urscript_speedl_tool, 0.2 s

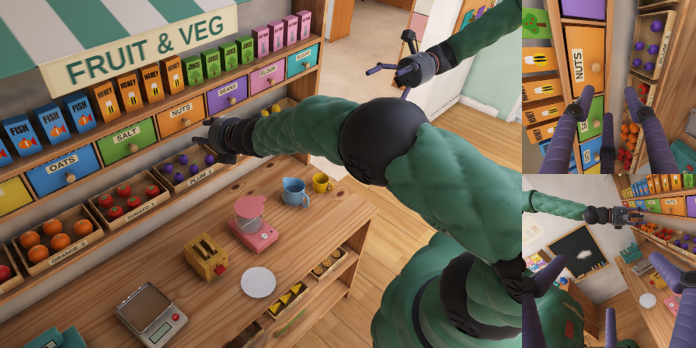R 308 493 855, -84 7 -54, -54 -10 83, 102. L -136 575 757, -57 48 67, 66 75 2, 44. Camera 1114, 0 68 73, 100 0 0

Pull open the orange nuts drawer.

speedl(in_tool([0.000, 0.000, 0.000, 0.00, 0.00, 0.00]), a=5) # right
rq_move(0) # right
speedl(in_tool([0.040, -0.013, 0.175, 0.45, 0.14, 0.01]), a=5) # left
rq_move(146) # left
